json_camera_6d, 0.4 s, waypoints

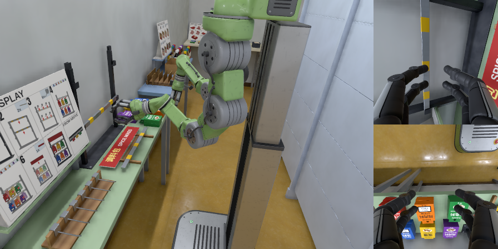R -75 -136 1491, -22 85 47, -13 45 -88, 79, tips 18 -48 147, 18 47 147, -18 47 147, -18 -47 147. L -340 -52 1165, -96 17 23, 26 87 42, 30, tips 18 23 146, 18 -23 146, -18 -23 146, -18 23 146. Base. Camera 698, 6 -88 -47
{"right": {"position": [-0.075, -0.136, 1.491], "rotation": [0.966, 0.258, -0.012, -0.132, 0.454, -0.881], "gripper": 0.079, "thumb": [0.018, -0.048, 0.147], "index": [0.018, 0.047, 0.147], "middle": [-0.018, 0.047, 0.147], "ring": [-0.018, -0.047, 0.147]}, "left": {"position": [-0.340, -0.052, 1.165], "rotation": [0.133, -0.459, 0.878, 0.256, 0.872, 0.417], "gripper": 0.030, "thumb": [0.018, 0.023, 0.146], "index": [0.018, -0.023, 0.146], "middle": [-0.018, -0.023, 0.146], "ring": [-0.018, 0.023, 0.146]}, "base": [0.000, 0.000, 0.000]}

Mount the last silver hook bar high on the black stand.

{"right": {"position": [-0.076, -0.136, 1.491], "rotation": [0.966, 0.259, -0.011, -0.133, 0.455, -0.880], "gripper": 0.079, "thumb": [0.018, -0.048, 0.146], "index": [0.018, 0.048, 0.146], "middle": [-0.018, 0.048, 0.146], "ring": [-0.018, -0.047, 0.146]}, "left": {"position": [-0.309, -0.041, 1.167], "rotation": [0.134, -0.455, 0.880, 0.543, 0.776, 0.319], "gripper": 0.030, "thumb": [0.018, 0.024, 0.147], "index": [0.018, -0.022, 0.146], "middle": [-0.018, -0.022, 0.146], "ring": [-0.018, 0.023, 0.147]}, "base": [0.000, 0.000, 0.000]}
